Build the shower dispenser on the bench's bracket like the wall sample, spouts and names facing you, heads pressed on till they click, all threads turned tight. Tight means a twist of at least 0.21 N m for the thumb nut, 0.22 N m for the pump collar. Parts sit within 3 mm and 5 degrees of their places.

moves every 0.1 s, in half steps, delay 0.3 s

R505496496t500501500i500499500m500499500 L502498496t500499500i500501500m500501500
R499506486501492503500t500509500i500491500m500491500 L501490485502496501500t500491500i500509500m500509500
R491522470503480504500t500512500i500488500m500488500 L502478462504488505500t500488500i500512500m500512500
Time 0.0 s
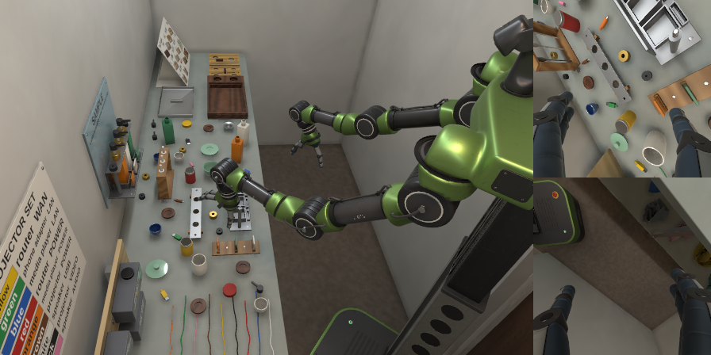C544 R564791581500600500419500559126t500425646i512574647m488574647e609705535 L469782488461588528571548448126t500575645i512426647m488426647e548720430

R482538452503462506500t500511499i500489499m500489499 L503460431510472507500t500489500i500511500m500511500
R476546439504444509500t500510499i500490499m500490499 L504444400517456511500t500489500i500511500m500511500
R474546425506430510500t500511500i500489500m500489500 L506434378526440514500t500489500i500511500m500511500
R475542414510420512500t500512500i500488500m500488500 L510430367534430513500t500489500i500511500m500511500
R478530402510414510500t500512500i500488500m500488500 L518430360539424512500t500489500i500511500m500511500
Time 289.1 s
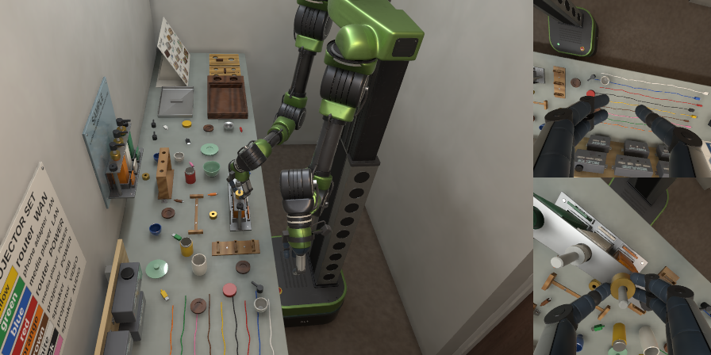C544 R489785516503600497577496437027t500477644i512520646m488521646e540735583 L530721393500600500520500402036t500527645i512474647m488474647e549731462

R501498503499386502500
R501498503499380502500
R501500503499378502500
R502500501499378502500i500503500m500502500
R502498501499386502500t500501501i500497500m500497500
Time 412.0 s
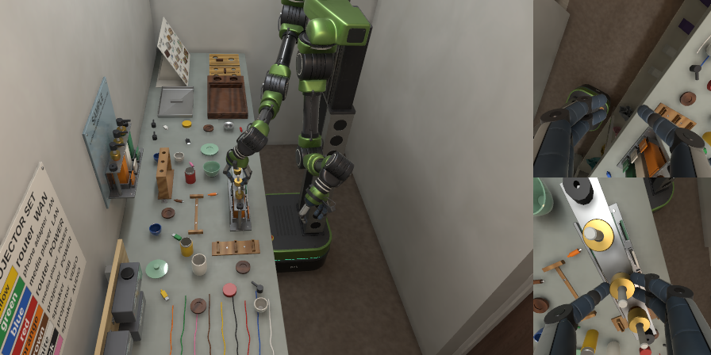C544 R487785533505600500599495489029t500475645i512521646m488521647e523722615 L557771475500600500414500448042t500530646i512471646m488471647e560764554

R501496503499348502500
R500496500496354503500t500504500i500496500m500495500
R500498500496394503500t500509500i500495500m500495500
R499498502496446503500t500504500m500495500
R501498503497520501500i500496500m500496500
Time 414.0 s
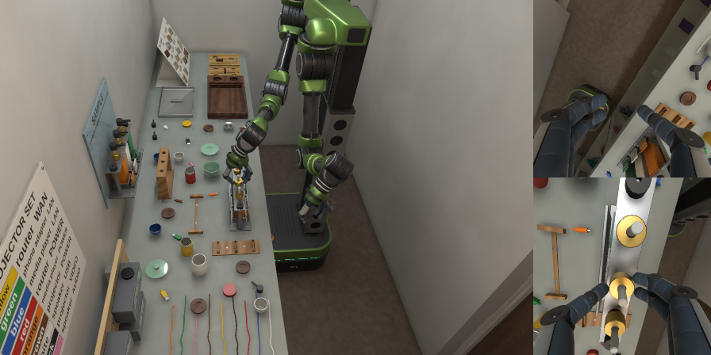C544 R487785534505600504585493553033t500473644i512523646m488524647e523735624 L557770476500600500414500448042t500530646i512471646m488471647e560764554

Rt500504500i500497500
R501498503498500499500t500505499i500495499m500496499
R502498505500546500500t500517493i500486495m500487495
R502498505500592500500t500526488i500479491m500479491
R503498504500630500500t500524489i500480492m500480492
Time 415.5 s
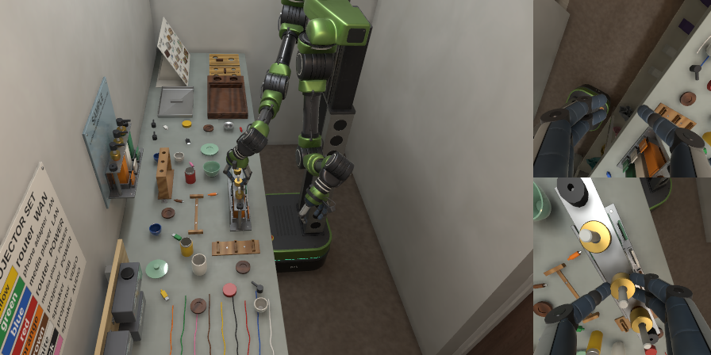C544 R487785534504600499597496475023t500478644i512518646m488519646e523719613 L557771475500600500414500448042t500530646i512471646m488471647e560764554

Rt500506498i500494498m500494498
R500496504500496500500t500499500i500501500m500501500
R501496503500466500500t500498500i500502500m500502500
R501496503500430500500t500497500i500503500m500503500
R501496503500398500500t500497500i500503500m500503500
R500498504500382500500
R501498503497376501500
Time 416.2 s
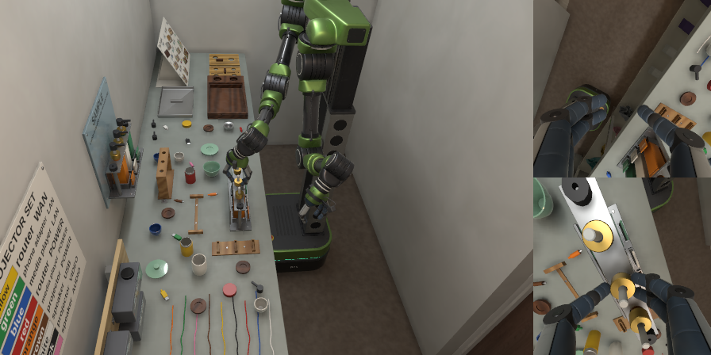C544 R487785533505600500599495489029t500475644i512521647m488522647e523723616 L557771475500600500414500448042t500530646i512471646m488471647e560764554

R501498503497378501500t500501501i500497500m500496500
R501498503497408501500t500503501i500495500m500495500
Ri500496500m500495500
Rt500504500i500499500
R501498503499496502500t500510497i500492498m500493498
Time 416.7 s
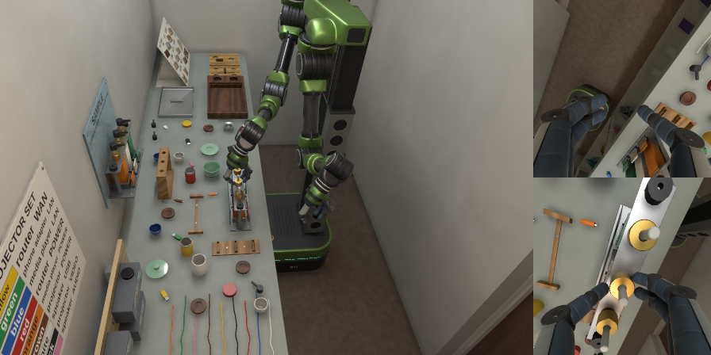C544 R487785534504600504578494562030t500474645i512521647m488521647e523736625 L557771476500600500414500448042t500530646i512471646m488471647e560764554

R501498503499516502500t500521492i500483494m500484494
R503498504500536500500t500526488i500478491m500479491
R503498504500550500500t500523490i500480492m500481492
R503498504500554500500m500480493
R501498503499550502500t500522491m500481493
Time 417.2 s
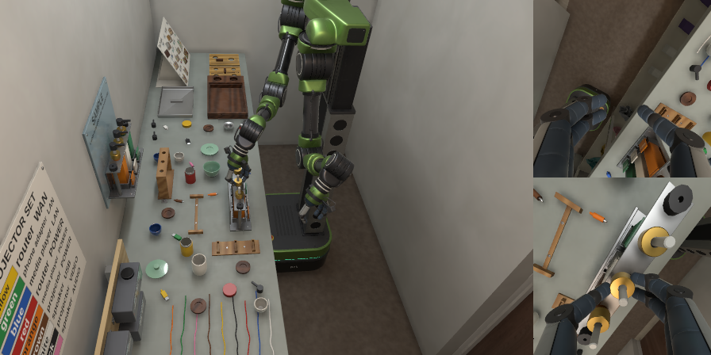C544 R487785534503600503576495564024t500478644i512519646m488519646e523737626 L557771475500600500414500448042t500530646i512471646m488471647e560764554

R503498504499550502500i500481493
R503498504499568502500
R503498504500588500500t500520492i500484494
R502498501500578500500i500486494
R503496499499552502500i500487495
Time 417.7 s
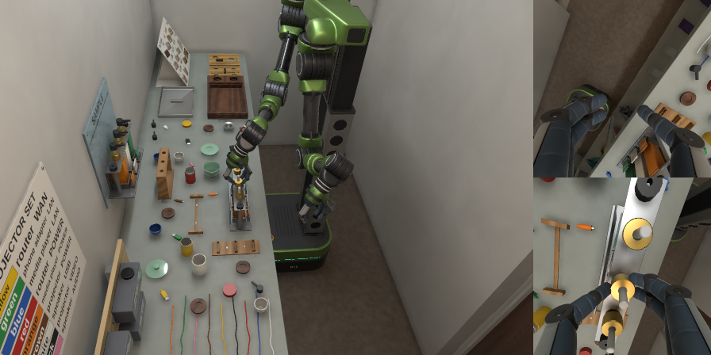C544 R487785534504600502594495534023t500478644i512517646m488520647e524733623 L557770476500600500414500448042t500530646i512471646m488471647e560764554

Rt500519493i500489496
R502496496499510502500
hold
Rt500517494i500491497
Rt500514495i500493498m500482494
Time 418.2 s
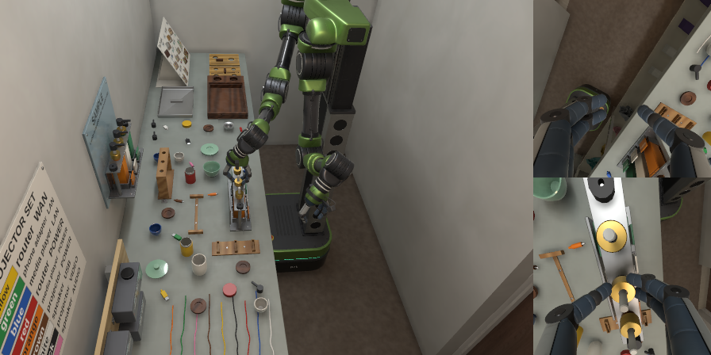C544 R487785535504600500600496501022t500479644i512514645m488521647e524727618 L557770476500600500414500448042t500530646i512471646m488471647e560764554

Rt500505498i500497499m500493498
Rt500499500i500501500m500501500
Rt500498500i500502500m500502500
Rt500497500i500503500m500503500
Rt500496500i500503500m500503500
Rt500493501i500510500m500506500
Ri500512500m500504500
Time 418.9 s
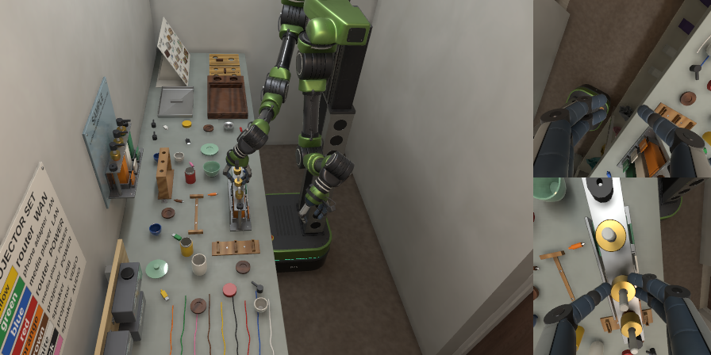C544 R487785534504600500600496500027t500476644i512517646m488524647e524726618 L557771476500600500414500448042t500530646i512471646m488471647e560764554

Rt500497501i500512500
Ri500504500
R503498504500498500500
R503492504500478500500i500498500
R503486504500454500500
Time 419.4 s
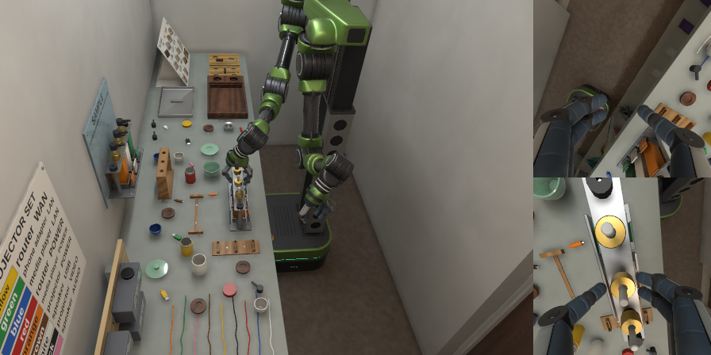C544 R487785534504600500600496500043t500470645i512531646m488529647e524726618 L557771475500600500414500448042t500530646i512471646m488471647e560764554

R501480503500434500500
R501476503500428500500
R501460503500444500500
R501442503
R496430507
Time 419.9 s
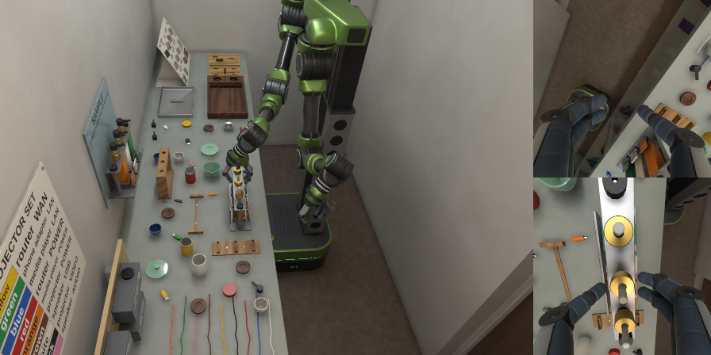C544 R487783534505600501597495523042t500470645i512529646m488529647e524732621 L557771475500600500414500448042t500530646i512471646m488471647e560764554

R489432517500498500500
R475442534500506500500
R457454554500510500500
R434468581500514500500
R410476604500518500500
